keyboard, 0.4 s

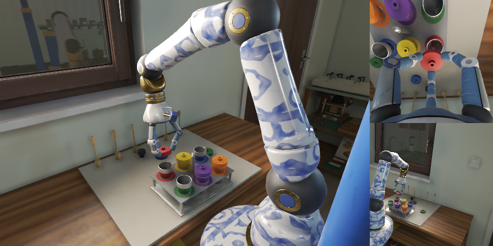R -69 371 618, 12 98 -16, -99 10 -12, 43, tips 0 -28 146, 27 15 146, -26 15 146. Base. Camera 522, 0 42 91, 100 0 0

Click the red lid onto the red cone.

> a3 f11 s10 x15
